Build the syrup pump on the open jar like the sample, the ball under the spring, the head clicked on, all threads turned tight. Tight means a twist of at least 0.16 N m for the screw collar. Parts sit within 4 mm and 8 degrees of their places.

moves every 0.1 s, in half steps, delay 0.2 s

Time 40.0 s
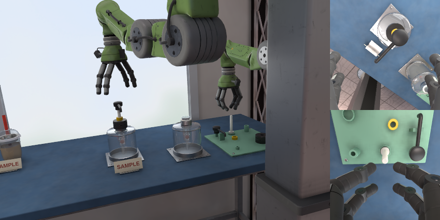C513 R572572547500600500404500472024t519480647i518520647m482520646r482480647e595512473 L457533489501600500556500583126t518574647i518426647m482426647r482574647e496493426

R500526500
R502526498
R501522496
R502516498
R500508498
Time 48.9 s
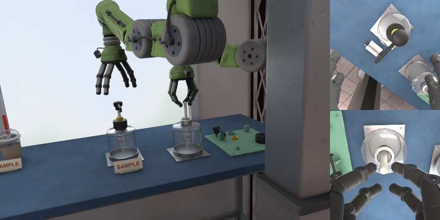C513 R517554505500600500404500472026t519478647i518519647m482517646r482483646e572510455 L457533489501600500556500583126t518574647i518426647m482426647r482574647e496493426

Rt500497500
hold
hold
hold
hold
R504492497
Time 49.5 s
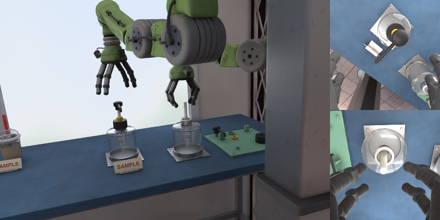C513 R517554505500600500404500472054t519465647i518535647m482535647r482465647e572510455 L457533489501600500556500583126t518574647i518426647m482426647r482574647e496493426

R504478497
R508466499500496500500
R514456500500490500500
R533464503500484500500
R557482505500478500500
R580504506500472500500
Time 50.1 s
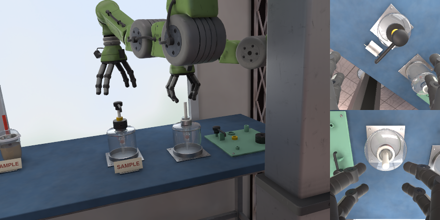C513 R518548505500600500405500469054t519465647i518535647m482535647r482465647e573507455 L457533489501600500556500583126t518574647i518426647m482426647r482574647e496493426

R592518506500466500500
R598530507500462500500
R601540508500460498500
R598546507500460498500
R596548507500462498500
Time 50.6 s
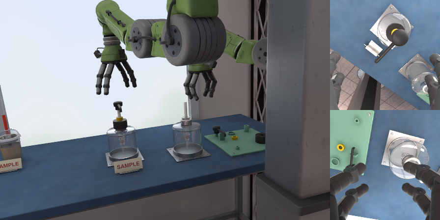C513 R537549507499600501417500445054t519465647i518535647m482535647r482465647e585510450 L457533489501600500556500583126t518574647i518426647m482426647r482574647e496493426

R596550507500462498500
R596552507500460500500
R594554507500460500500
R592556508500462498500
R590556506500462498500
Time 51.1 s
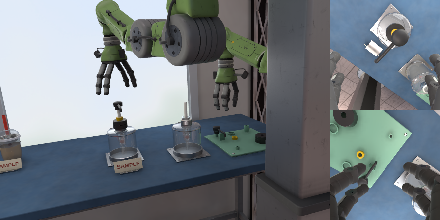C513 R563562510499600500442500419054t519465647i518535647m482535647r482465647e599517443 L457533489501600500556500583126t518574647i518426647m482426647r482574647e495493426

R588556506500462500500
R582552505502464500500
R572548505502468498500
R559540503502474498500
R549532502500478500500
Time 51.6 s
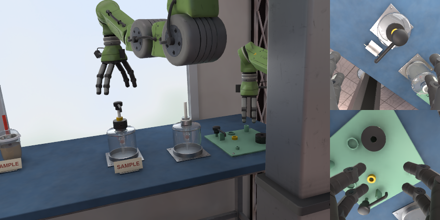C513 R586577512499600500472499404054t519465647i518535647m482535647r482465647e606522438 L457533489501600500556500583126t518574647i518426647m482426647r482574647e495493426

R538526500500484500500
R526518500502488500500
R516510499
Re501486504
hold
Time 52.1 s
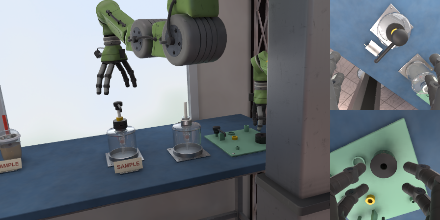C513 R597585513499600499490499401054t519465647i518535647m482535647r482465647e609524436 L457533489501600500556500583126t518574647i518426647m482426647r482574647e495493426

hold
hold
R502498500
hold
R500498500
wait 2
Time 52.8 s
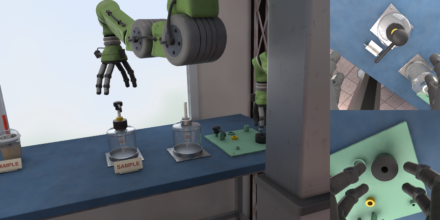C513 R598586513500600500491500400054t519465647i518535647m482535647r482465647e609523436 L457533489501600500556500583126t518574647i518426647m482426647r482574647e495493426

hold
R500510500500498500500
R500522500
R500530498
R500530500500500500500
R502530498
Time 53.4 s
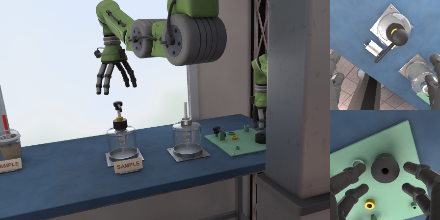C513 R598589513500600500492500400054t519465647i518535647m482535647r482465647e609523437 L457533489501600500556500583126t518574647i518426647m482426647r482574647e495493426

R502528498
R500524498
R500518498
hold
R502502498
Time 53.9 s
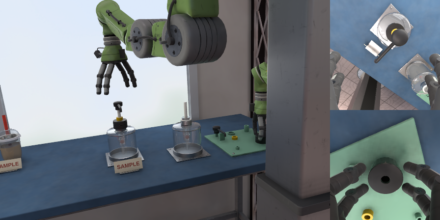C513 R598596513500600500492500400054t519465647i518535647m482535647r482465647e609525437 L457533489501600500556500583126t518574647i518426647m482426647r482574647e495493426

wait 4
R500500498
hold
R499500496
hold
hold
hold
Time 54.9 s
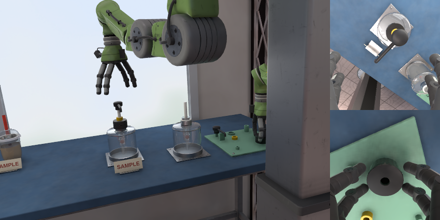C513 R598597513500600500492500400054t519465647i518535647m482535647r482465647e609526437 L457533489501600500556500583126t518574647i518426647m482426647r482574647e495493426

Rt500505500i500495500m500495500r500505500
hold
Rt500506500i500494500m500495500r500506500
Rt500506500i500494500m500495500r500506500
Rt500506500i500494500m500495500r500506500
Rt500503500i500494500m500495500r500506500
Rt500503499i500496499m500496499r500504499
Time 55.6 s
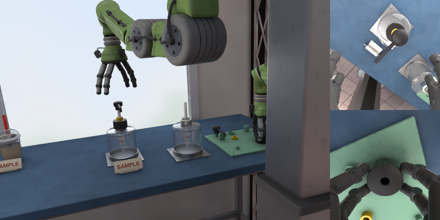C513 R598597513500600500492500400043t519471647i518530647m482530647r482470647e609526437 L457533489501600500556500583126t518574647i518426647m482426647r482574647e495493426

Rt500506498i500491497m500491498r500509497
Rt500510497i500486496m500486496r500514496
Rt500510497i500485496m500486496r500514496
R502492500
R502478500t500506498i500490497m500491498r500509497
R496466499500496500500
R487458496500490500500
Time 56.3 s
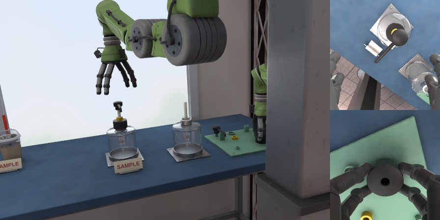C513 R598597513500600500492500400036t519474646i518527647m482527646r482474647e609526437 L457533489501600500556500583126t518574647i518426647m482426647r482574647e495493426

R475450494500480500500i500491498m500492498
R462446492500474500500
R448442492500470500500
R438440490498466500500t499508498i500489497m500490497r500511497
R429438487498462500500i500488497m500489497
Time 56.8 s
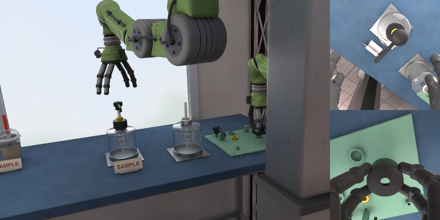C513 R594587513500600500502500400037t519474646i518527647m482527646r482474646e608523436 L457533489501600500556500583126t518574647i518426647m482426647r482574647e495493426

R425440486500462500500t499509498i500487496m500488497r500513497
R423442486500462500500t500508498i500488497m500489497r500511497
R421442486498462502500t500509498i500487497m500488497r500513497
R421444486498462502500
R421446486500462500500i500486496m500487496
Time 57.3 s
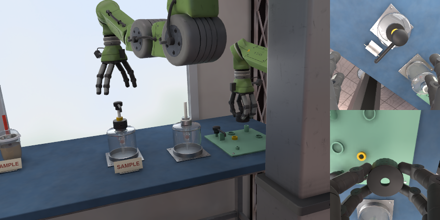C513 R574570509501600500537500407036t519474646i518527646m482527646r482474646e604517438 L457533489501600500556500583126t518574647i518426647m482426647r482574647e495493426

R421446486500462500500m500487497
R419446486498462502500
R419450485498462502500
R417452485500462502500
R417454485500462500500
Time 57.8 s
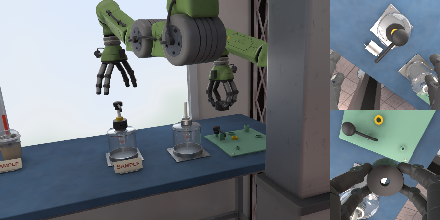C513 R553556506501600500566500425036t519474646i518526646m482527646r482474646e595509443 L457533489501600500556500583126t518574647i518426647m482426647r482574647e495493426

R417456485500462500500
R421460486500464502500
R425468488500468502500
R435480488500472502500e460468514 Le498502502
R447494488500476502500
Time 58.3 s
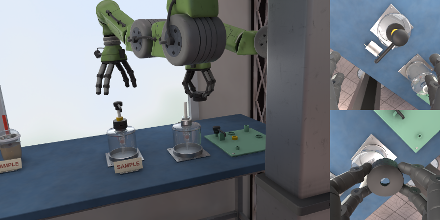C513 R533546503501600500586499449036t519474646i518526646m482527646r482474646e583500449 L457533489501600500556500583126t518574647i518426647m482426647r482574647e496493426

R464512491500482502500
R485532494500490502500
R498536498500496502500
R504532499
R504518499
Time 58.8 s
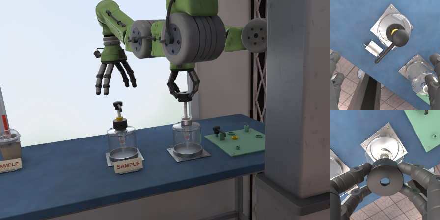C513 R518546501501600500595499470036t519474647i518526646m482527646r482474646e575497451 L457533489501600500556500583126t518574647i518426647m482426647r482574647e496494426

R504508497
hold
hold
hold
hold
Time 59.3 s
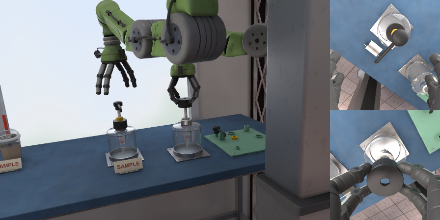C513 R518551501500600500595500470036t519474647i518526646m482527646r482474646e576500450 L457533489501600500556500583126t518574647i518426647m482426647r482574647e495493426

R504498499
R506498499
hold
R504498499
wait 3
R502502500
R502506500
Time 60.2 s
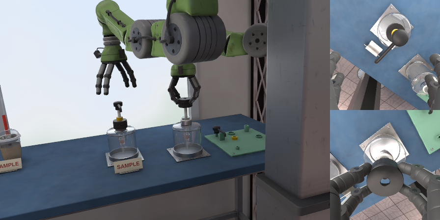C513 R519551501500600500595500470036t519474647i518526646m482527646r482474646e576500450 L457533489501600500556500583126t518574647i518426647m482426647r482574647e495493426

R502510500
R502510500
R502510498
R504510497
R504510497
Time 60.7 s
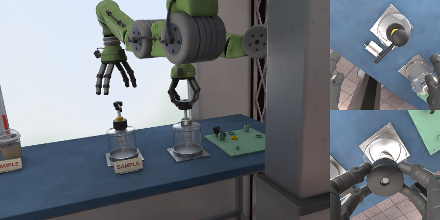C513 R518553501500600500595500470036t519474647i518526646m482527646r482474646e576500450 L457533489501600500556500583126t518574647i518426647m482426647r482574647e495493426

R504510499
R502510500
R502510498
R502510498
R504510497
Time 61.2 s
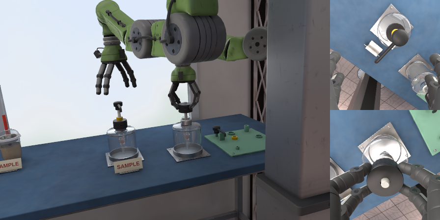C513 R518556501500600500595500470036t519474647i518526646m482527646r482474646e576502450 L457533489501600500556500583126t518574647i518426647m482426647r482574647e495493426

R504510499
R504510497
R502510498
R502510498
R502510500
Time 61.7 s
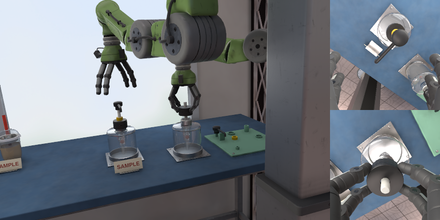C513 R518559501500600500595500470036t519474647i518526646m482527646r482474646e576503450 L457533489501600500556500583126t518574647i518426647m482426647r482574647e495493426

R504510499
R504510497
R504510497
R502510498
R502510500
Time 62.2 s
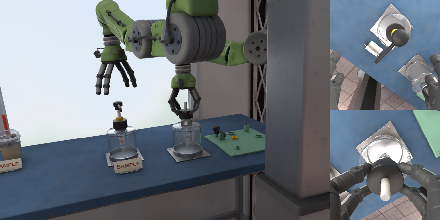C513 R518562501500600500595500470036t519474647i518526646m482527646r482474646e576505450 L457533489501600500556500583126t518574647i518426647m482426647r482574647e495493426

R504510499
R504510499
R504510497
R502508498
R502510498
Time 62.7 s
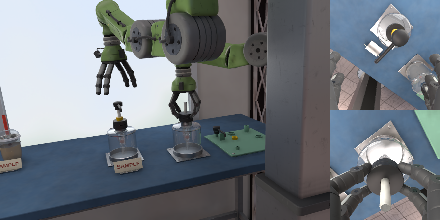C513 R518565501500600500595500470036t519474647i518526646m482527646r482474646e576506450 L457533489501600500556500583126t518574647i518426647m482426647r482574647e495493426

R502514498
R502498500
hold
hold
hold
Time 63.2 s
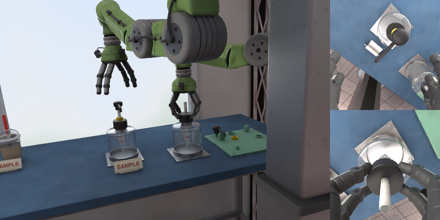C513 R518565501500600500595500470036t519474647i518526646m482527646r482474647e576506450 L457533489501600500556500583126t518574647i518426647m482426647r482574647e495494426

hold
hold
R502500498500518500500t499507498i501489497m501489497r501511497
R502500498500560500500t499506498i501491498m501491497r501509498
R502500498500594500500t499507498i501489498m501489497r501510498
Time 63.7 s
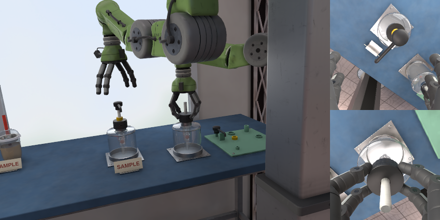C513 R518565501500600500595500469036t519475646i518527646m482527646r482474646e576506450 L457533489501600500556500583126t518574647i518426647m482426647r482574647e495493426

R502502498500606500500t500508498i501487497m501488497r501511497
R502502498500606500500t500509497i501486496m501486496r501513496
R502500498500608500500i501486496m501486496r501513496
R502500498500608500500i501486497m501486497r501512497
R502500498500608500500i501487497m501487497r501512497
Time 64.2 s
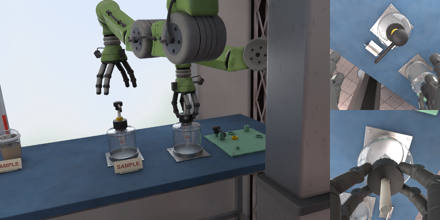C513 R518566501500600500540500409036t519475646i518527646m482527646r482474646e576509450 L457533489501600500556500583126t518574647i518426647m482426647r482574647e495493426

R502500498500608500500
R502500498500608500500
R502500498500606500500
R502500498500606500500
R502500498500608500500
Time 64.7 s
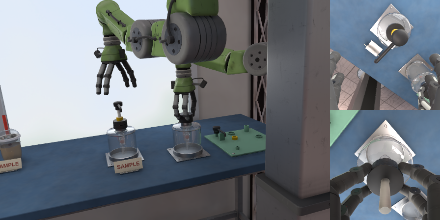C513 R519566501500600500455500410036t519474646i518527646m482527646r482474646e576513450 L457533489501600500556500583126t518574647i518426647m482426647r482574647e495493426

R502502498500608500500
R502502498500608500500
R502500498500608500500
R502500498500608500500i501487497m501487497r501513497
R502500500500608500500
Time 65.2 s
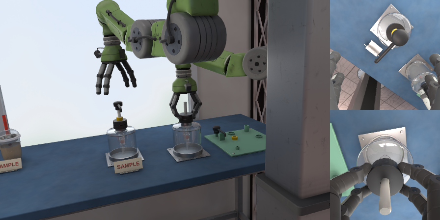C513 R519566501500600500400500495036t519474646i518526646m482527646r482474646e576516451 L457533489501600500556500583126t518574647i518426647m482426647r482574647e495493426

R502500498500608500500
R502500498500608500500
R502500498500608500500
R502500500500608500500
R502500500500588500500
